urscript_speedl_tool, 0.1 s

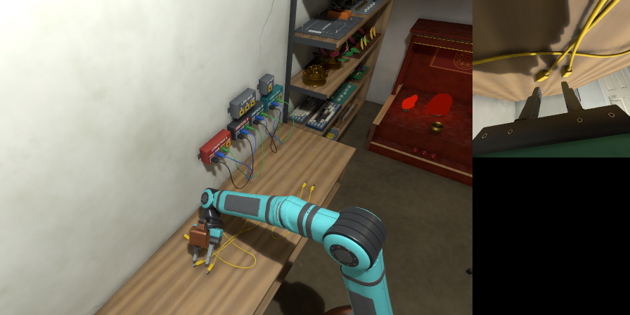R -187 994 514, -23 62 -75, 95 0 -30, 40. Camera 1037, -4 68 73, 100 6 0

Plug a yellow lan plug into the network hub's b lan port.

speedl(in_tool([-0.010, 0.002, -0.022, 0.00, 0.00, 0.00]), a=5)
rq_move(163)
